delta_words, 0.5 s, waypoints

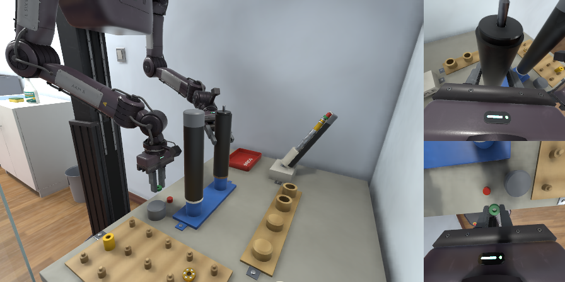R -163 370 586, 0 100 0, -53 0 -85, 23. L 42 231 657, 35 49 -80, -92 0 -40, 53. Base. Camera 420, 1 34 94, 100 -3 0

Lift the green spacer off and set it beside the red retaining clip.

R left 2 down 42 near 2 tipaway 0 open 15 L down 1 away 1 tipaway 1 tipleft 1 close 10 B500500500
